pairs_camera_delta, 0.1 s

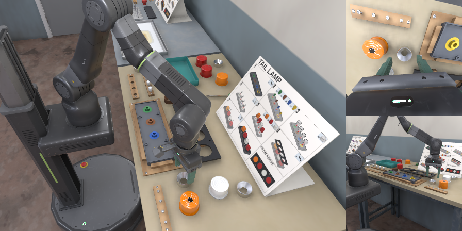R 36 182 822, 0 73 69, -49 -60 63, 68. Base. Camera 760, 0 -73 -69

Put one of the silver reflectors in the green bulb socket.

position x=+0 y=+16 z=+15 rotation rx=+0.0 ry=+0.0 rz=+0.1 | base forward=+0 left=+0 turn_left=+0.0
